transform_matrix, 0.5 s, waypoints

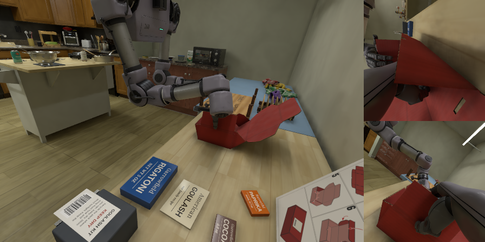R 427 -46 928, -2 38 -93, -4 92 38, 44, tips 15 19 124, 23 77 125, 5 77 125, -14 78 121, -35 79 110. L 455 114 840, 71 -8 -70, 12 99 0, 0, tips 13 -45 123, 21 -50 124, 5 -52 124, -11 -46 120, -29 -49 109. Base. Camera 504 -727 1241, -30 85 -44, 93 37 7
right matrix: -0.999 -0.038 -0.019 0.427 -0.042 0.925 0.378 -0.046 0.003 0.379 -0.925 0.928; gripper: 0.044; thumb: 0.015 0.019 0.124; index: 0.023 0.077 0.125; middle: 0.005 0.077 0.125; ring: -0.014 0.078 0.121; little: -0.035 0.079 0.110
left matrix: -0.693 0.116 0.712 0.455 0.081 0.993 -0.083 0.114 -0.717 0.000 -0.697 0.840; gripper: 0.000; thumb: 0.013 -0.045 0.123; index: 0.021 -0.050 0.124; middle: 0.005 -0.052 0.124; ring: -0.011 -0.046 0.120; little: -0.029 -0.049 0.109
base: 0.000 0.000 0.000

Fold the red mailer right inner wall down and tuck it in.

right matrix: -0.999 -0.043 -0.018 0.428 -0.047 0.926 0.375 -0.044 0.001 0.375 -0.927 0.916; gripper: 0.039; thumb: 0.014 0.023 0.124; ring: -0.013 0.078 0.121; little: -0.034 0.079 0.110
left matrix: -0.690 0.127 0.713 0.457 0.090 0.992 -0.090 0.113 -0.718 0.002 -0.696 0.838; gripper: 0.001; thumb: 0.019 -0.071 0.109; index: 0.019 -0.039 0.118; middle: 0.005 -0.047 0.122; ring: -0.010 -0.045 0.120
